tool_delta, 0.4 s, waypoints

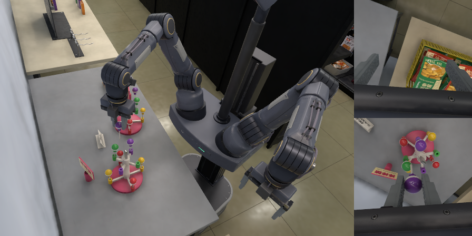R -118 727 632, 3 100 -3, 93 -4 -36, 27. L 333 674 342, 0 100 0, 68 0 -73, 110. Base. Camera 1068, 10 72 69, 99 -13 0

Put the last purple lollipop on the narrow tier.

R445531572499498500494 L500500500 B500500500
